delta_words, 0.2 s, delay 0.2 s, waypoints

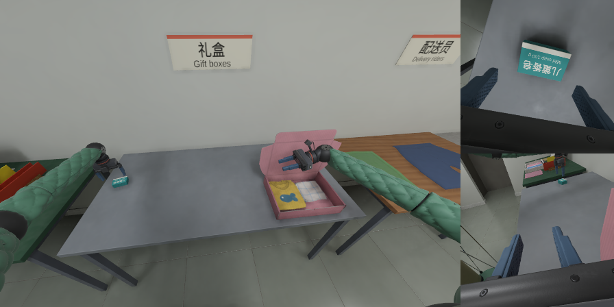R 265 525 567, -96 26 -12, -12 0 99, 44. L -746 728 678, 1 100 0, 92 -1 38, 109. Base. Camera 818, 0 62 78, 100 0 0

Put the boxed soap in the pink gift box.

R away 1 tipaway 0 L right 3 down 20 away 11 tipaway 0 B500501500
